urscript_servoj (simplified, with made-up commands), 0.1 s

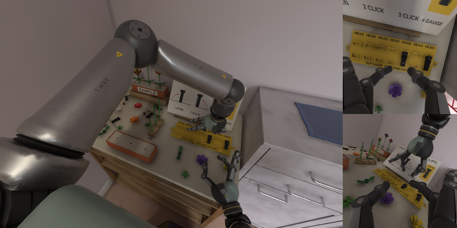R joints 34 44 -111 126 69 -11 82, 431 -26 892, 84 54 2, 46 -75 48, 43, tips 0 -31 145, 23 100 132, 0 29 146, -23 100 132. L joints 111 4 -122 91 -61 4 -87, 590 17 892, 28 6 -96, 12 -99 -3, 33, tips 0 26 145, 23 -102 130, 0 -25 147, -23 -101 131. Torso joints 686. Base. Head 23 44. Camera 130 30 1416, 66 28 -70, 39 -92 0
right: servoj([0.5887, 0.7707, -1.9401, 2.1967, 1.2071, -0.1871, 1.4236])
right: rq_move(168)
right: set_thumb([0.000, -0.031, 0.145])
right: set_index([0.023, 0.100, 0.132])
right: set_middle([0.000, 0.029, 0.146])
right: set_ring([-0.023, 0.100, 0.132])
left: servoj([1.9449, 0.0776, -2.1299, 1.5960, -1.0733, 0.0725, -1.5264])
left: rq_move(189)
left: set_thumb([0.000, 0.026, 0.145])
left: set_index([0.023, -0.102, 0.130])
left: set_middle([0.000, -0.025, 0.147])
left: set_ring([-0.023, -0.101, 0.131])
set_torso([0.686])
set_base([0.000, 0.000, 0.0000])
set_head([0.4004, 0.7707])

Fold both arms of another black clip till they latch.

right: servoj([0.5890, 0.7703, -1.9396, 2.1967, 1.2073, -0.1889, 1.4236])
right: rq_move(167)
right: set_index([0.023, 0.104, 0.128])
right: set_ring([-0.023, 0.104, 0.128])
left: servoj([2.0274, 0.2336, -2.0621, 1.8294, -1.1091, 0.0355, -1.3735])
left: rq_move(186)
left: set_index([0.023, -0.103, 0.129])
left: set_ring([-0.023, -0.103, 0.129])
